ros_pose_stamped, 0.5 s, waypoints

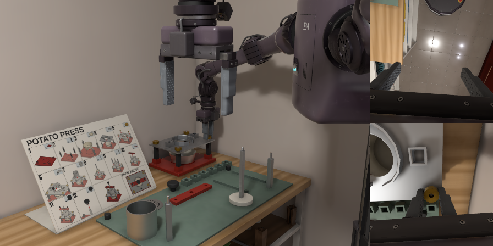R 324 -715 122, -1 1 -100, -62 -79 0, 26. L 377 278 483, 0 0 -100, -78 62 0, 110. Base. Camera 377 899 615, 3 -97 -26, -100 -3 -1
right_pose: {position: {x: 0.3245, y: -0.7152, z: 0.1219}, orientation: {x: -0.945, y: 0.326, z: 0.005, w: 0.001}}
right_gripper: {position: 0.0259}
left_pose: {position: {x: 0.3772, y: 0.2777, z: 0.4825}, orientation: {x: -0.434, y: 0.901, z: 0.000, w: 0.001}}
left_gripper: {position: 0.1100}
base: {forward: 0.0000, left: 0.0000, turn_left: 0.000}

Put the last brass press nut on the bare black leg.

right_pose: {position: {x: 0.3247, y: -0.7162, z: 0.1204}, orientation: {x: -0.646, y: 0.763, z: 0.002, w: 0.005}}
right_gripper: {position: 0.0197}
left_pose: {position: {x: 0.3770, y: 0.2772, z: 0.4827}, orientation: {x: -0.434, y: 0.901, z: 0.000, w: 0.001}}
